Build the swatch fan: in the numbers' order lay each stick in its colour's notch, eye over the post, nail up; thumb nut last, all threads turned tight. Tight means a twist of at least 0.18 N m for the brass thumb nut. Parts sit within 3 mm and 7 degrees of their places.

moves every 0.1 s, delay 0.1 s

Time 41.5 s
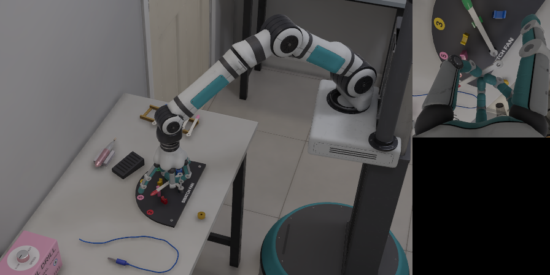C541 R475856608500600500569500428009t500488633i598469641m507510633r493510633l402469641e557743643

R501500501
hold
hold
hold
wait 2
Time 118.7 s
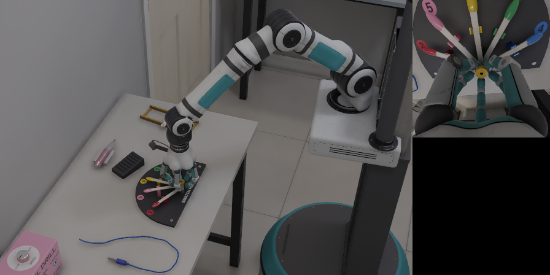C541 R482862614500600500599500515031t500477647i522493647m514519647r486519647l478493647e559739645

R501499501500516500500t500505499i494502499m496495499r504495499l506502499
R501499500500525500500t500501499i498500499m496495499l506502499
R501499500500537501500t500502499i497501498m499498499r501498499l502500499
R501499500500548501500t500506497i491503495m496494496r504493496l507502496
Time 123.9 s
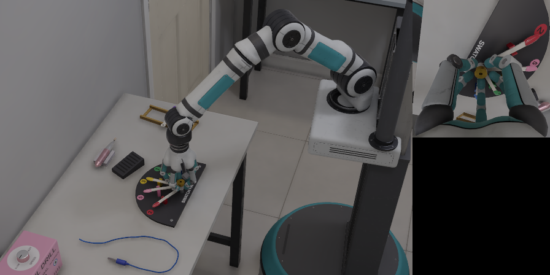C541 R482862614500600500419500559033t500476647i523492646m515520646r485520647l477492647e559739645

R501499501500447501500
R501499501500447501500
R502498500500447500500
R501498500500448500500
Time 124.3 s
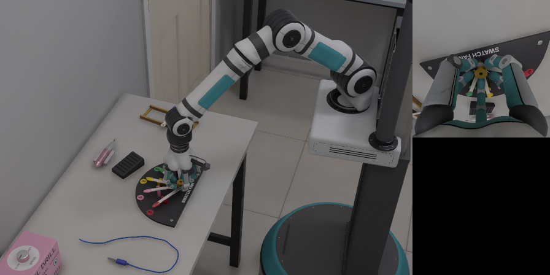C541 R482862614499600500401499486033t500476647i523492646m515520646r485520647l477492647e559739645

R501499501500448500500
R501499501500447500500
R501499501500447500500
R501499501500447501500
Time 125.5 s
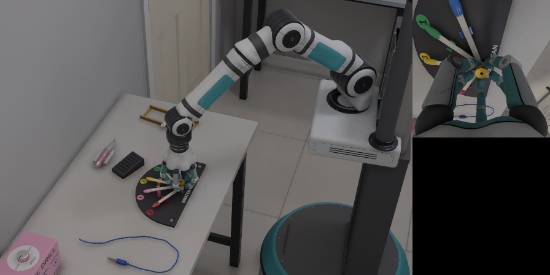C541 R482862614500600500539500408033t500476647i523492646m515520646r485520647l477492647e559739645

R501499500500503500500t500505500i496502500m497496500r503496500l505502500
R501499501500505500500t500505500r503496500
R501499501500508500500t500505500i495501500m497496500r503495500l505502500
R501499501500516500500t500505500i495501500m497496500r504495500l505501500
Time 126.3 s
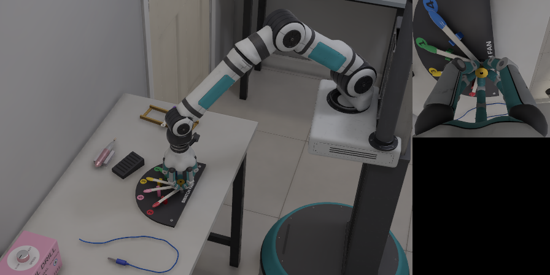C541 R482862614499600500500500400021t500481647i519493647m512515647r490514648l483494648e559739645

R501499501500553500500t500518489i476508484m486482485r514480484l523507484
R501498500500553500500t500517490m486482486l523505485
R501498500499553500500i477507485
R501498500499553500500r513482485
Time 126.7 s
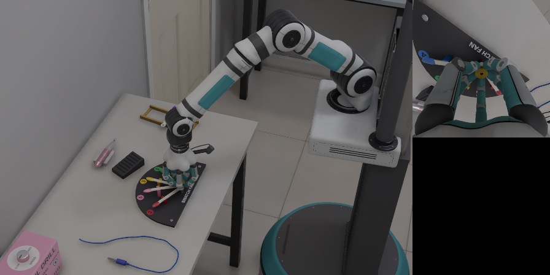C541 R482862614499600500431500428018t500483646i518494646m511513646r490513646l484496646e559739645

R501498500500553500500
R501498500500553500500
R501498500499553500500
R501498500499553500500
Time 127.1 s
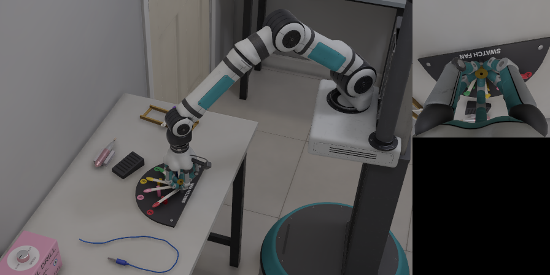C541 R482862614500600500400500497018t500483646i518495646m511514646r490513646l484496646e559740645

R501498500500553500500
R501498499500551500500i477506486m485484487r514482486l523503486
R501498499500546501500
R500498500499540501500
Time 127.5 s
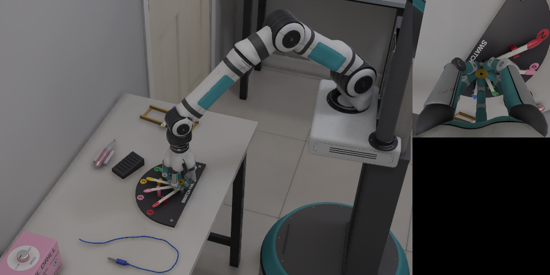C541 R482862614500600500426500567018t500483646i518495646m511514646r490513646l484496646e559740645

R500498500499534500500
R500498500500524500500
R500498500500512500500
Rl524501485
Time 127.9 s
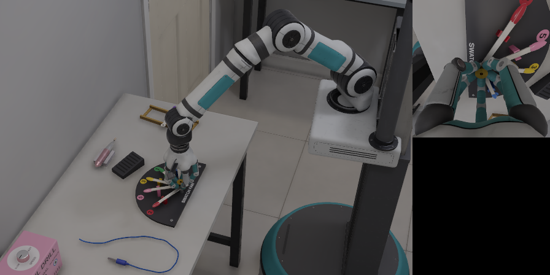C541 R482862614500600500467500594018t500483646i517494646m511513646r491514646l483497646e559740645

hold
R500498500500500501500
Rm483485486r512480485l524499485
hold
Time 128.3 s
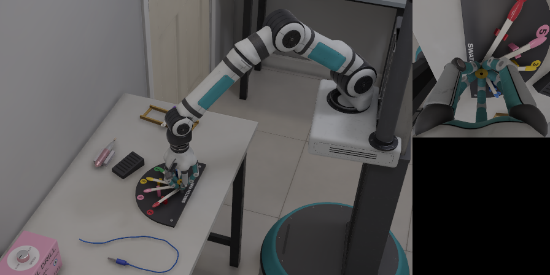C541 R482862614500600500470500595018t500483646i517493646m512513646r491514646l483497646e559740645

R500498500500506500500
R500498500500518500500
R500498500500528500500
R500498500500533501500
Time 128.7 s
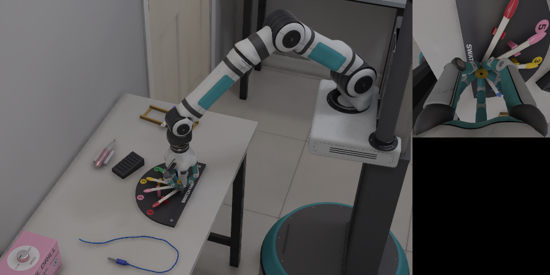C541 R482862614500600500486500599018t500483646i517494646m511513646r490513646l484496646e559740645

R500498500500533501500i478508486m483485487r512481486l525499485
R500498500499531500500
R500498500499524500500
R500498500500513500500
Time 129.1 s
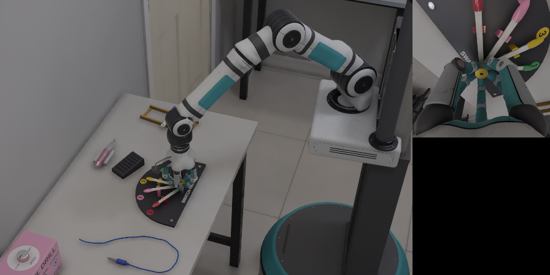C541 R482862614500600500527500596018t500483646i517494646m512513646r491514646l484496646e559740645

Rm481486486r510480486l525499485
hold
Ri479510486m480486486r510478486l522504486
R500498501500500501500t500509495i488505493m490491493r506487493l511504493
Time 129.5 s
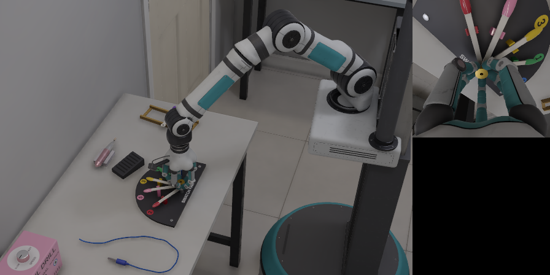C541 R482862614500600500537500593019t500483646i517493646m512513646r492515646l487490645e559740645

Rt500501500i499500500m499499500r501499500l500502500
R500498501500498500500t500499500i500499500m501500500r501500500l499501500
R500499501500496500500i501499500m501500500r500500499l499501500
R501499501500493500500t500499499m501500499r500500498
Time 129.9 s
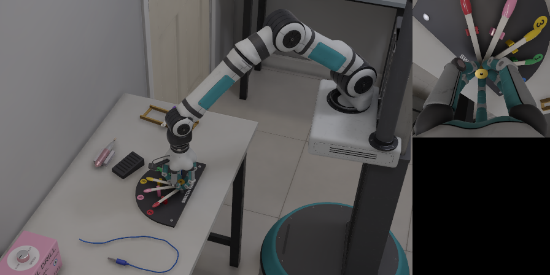C541 R482862614500600500536500593022t500482647i518493647m513515647r490516648l485490646e559740645

R501499501500488500500i501500499m501501499l499501499
R501499501500480500500t500496499i504499499m503503499r499503499l496500499
R501499501500470500500t500495500i505499500m502504500r497504500l493501500
R501499501499461500500t500496501m501504501r497504500l492502501
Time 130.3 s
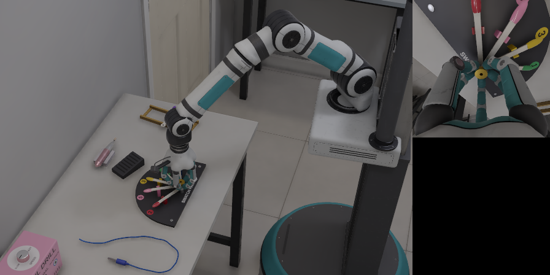C541 R482862614500600500518500598025t500480646i519493646m514515646r489517646l483490646e559740645

R501499500499454500500t500498501i502500501m499503501r497502500l495502501
R502498501500450501500l498501501
R502498501500448501500r500499500l500501500
R501498500500448500500
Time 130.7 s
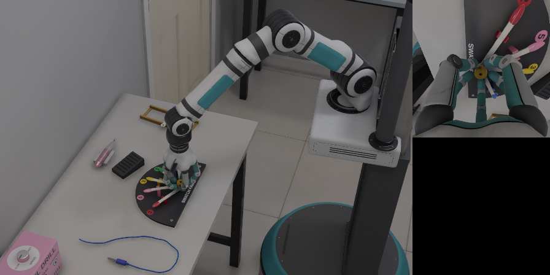C541 R482862614499600500447500585033t500476647i523492646m514520646r485521646l476492647e559739645

R501499500500448500500
R501499501500448500500
R501498501500448500500
R501498501500457500500
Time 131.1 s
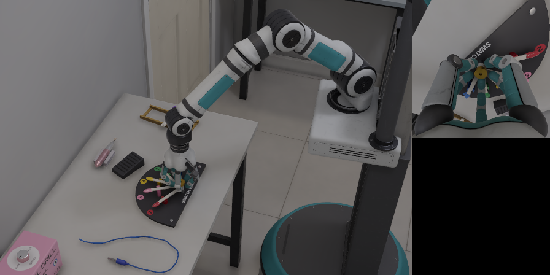C541 R482862614500600499406500534033t500476647i523492647m514520646r486520646l476492646e559739645

R501499500500477501500
hold
hold
hold
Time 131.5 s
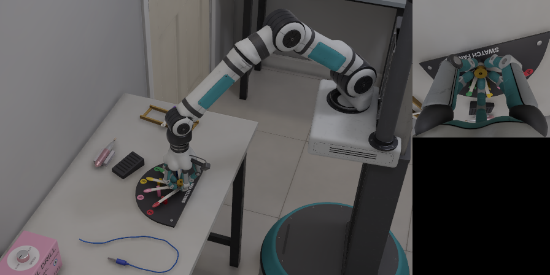C541 R482862614499600499400499495032t500476647i523492647m514520646r486520646l476492646e559739645

R501499501500501500500t500503500i497501500m498498500r501498500l503501500
Rt500505500i496502500m497496500r502497500l504501500
R501499501500502500500t500505500i495502500r502497500l504501500
R501498501500503500500t500505500i495502500m497496500r502496500l505502500
R501498501500505500500t500500499i495502500m497496500r502496500l505502500
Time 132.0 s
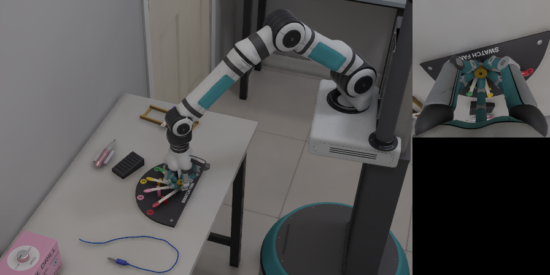C541 R482862614500600500400500497025t500480647i519494647m512516647r488517646l480493647e559739645

R501499501500509500500t500500499i495502500m497496500r503496500l505502500
R501499501500525500500t500503499i498501499m499499499r501499499l502500499
R501499501500539500500t500510496i489504493m494492494r505492494l510503494
R501499500500539500500t500515493i481508487m488485488r510484489l519504488
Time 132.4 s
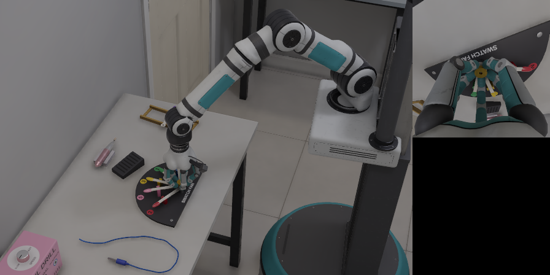C541 R482862614500600500401500515022t500480647i518493648m511514647r489516647l481495648e559739645

R501499500500530500500t500518490i476510483m484482484r512481486l525503484
R501498500500517500500i478511484m482484485r510481487l525499485
Ri478512485r508481488l524497487
R501498500499502501500m479486486l524495487
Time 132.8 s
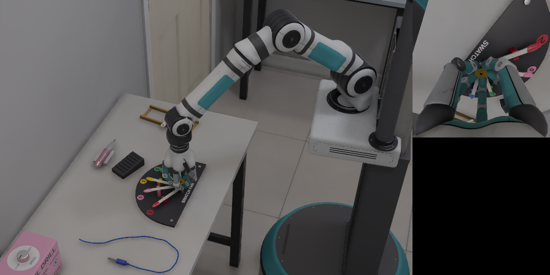C541 R482862614500600500417500556019t500482646i516492646m514511646r493515645l483499645e559740645

Ri479513484
Rm478487485r507480488l525494486
R500498500500502500500
R500498500500513500500
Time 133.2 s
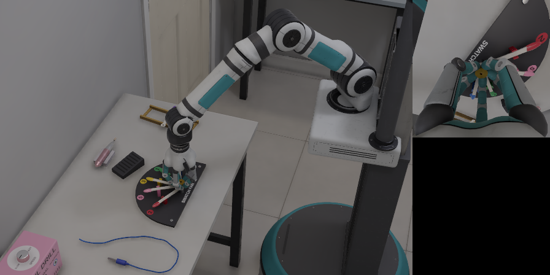C541 R482862614500600499418500557019t500483646i516493646m513512646r492515645l483497646e559739645

R501498500500523500500i479513485
R501498500500523500500m478487485r507480488l526496485
R500498501500517500500r507479487l521505487
R501498501500510500500l519509488
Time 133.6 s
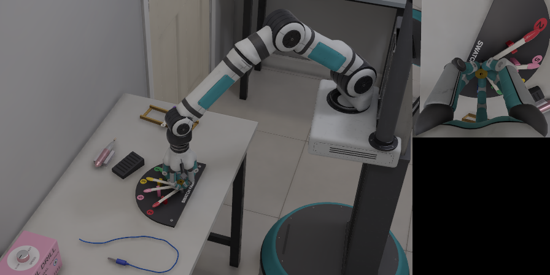C541 R482862614500600500435500576019t500483646i516494646m512512646r491515646l487489645e559740645

hold
Rt501516491l519510488
hold
Rt501512493i484508490m486487489r506483490l515508490
Rt500504498i495503497m494496497r502494497l505502497
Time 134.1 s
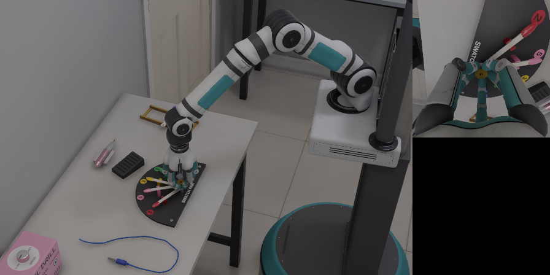C541 R482862614500600500439500579019t500483646i515494646m512513646r491516646l486491646e559739645

Rt500499500i501500500m500501500r499500500l500499500
Rr499500500l499500500
Rm499501500r499500500l499500500
Rt500500499i500501499m499501499
Rt500498499i502500499m501503499r498502499l498499499
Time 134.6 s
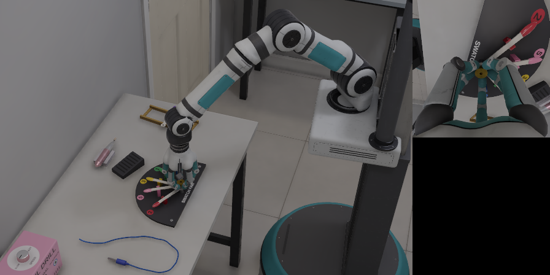C541 R482862614500600500440500580023t500481647i518493646m514514647r491517646l484489646e559739645

Rt500493500i507498500m503507500r494506500l493499500
Rt500488500i512497500m504511500r492508500l488500500
R501499500t500489500i512497501m505510501r492509501l487500501
R501498500r495505501
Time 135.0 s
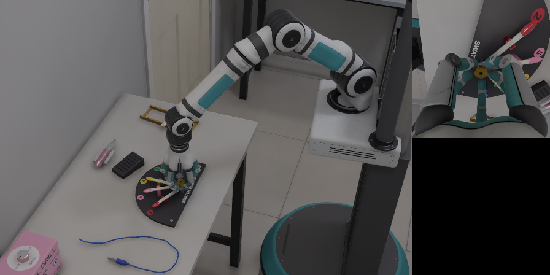C541 R482862614500600500440500580040t500471646i525491646m517522646r485523646l476489646e559739645

R501492500
R501484500l498500500
R502475500m500501500l499501500
R502468501
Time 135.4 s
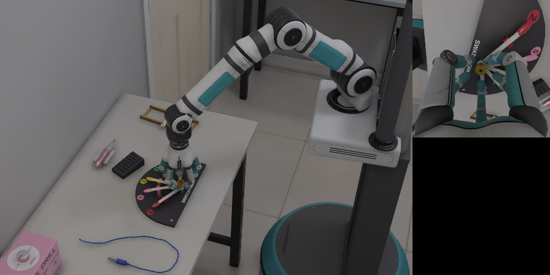C541 R482856614500600500440500580049t500467646i531490647m520526647r481527647l469489646e561737646

R502461501
R501457501
R501456500
R501459500
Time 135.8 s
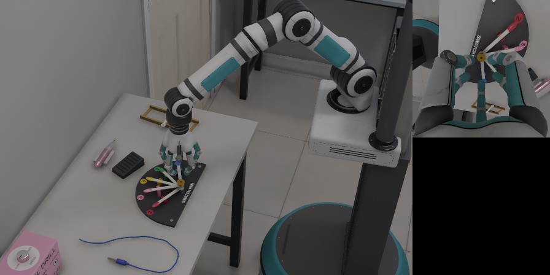C541 R482839614500600500440500580050t500467646i531490647m520527647r481526647l469490646e567730648

R501468501
R501479501
R501490501
hold
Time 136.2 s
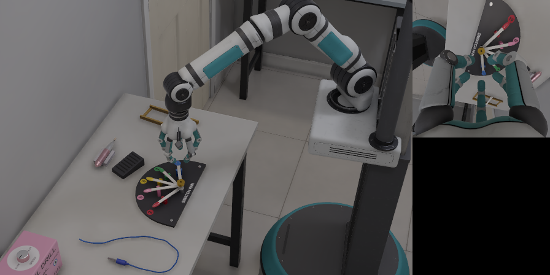C541 R482830614500600500440500580050t500467646i531490647m520527647r481526647l469490646e569728650

R501499501
hold
hold
hold
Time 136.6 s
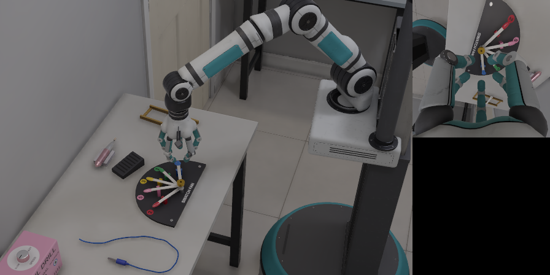C541 R482830614500600500440500580050t500467646i531490647m520527647r481526647l469490646e570728650

hold
hold
hold
hold
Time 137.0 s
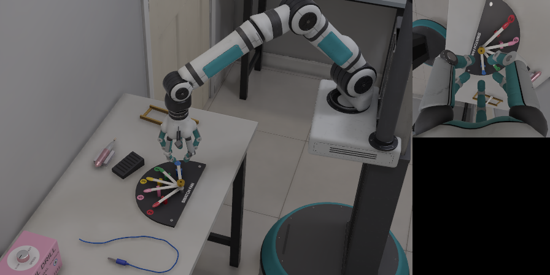C541 R482830614500600500440500580050t500467646i531490647m520527647r481526647l469490646e569728650

done
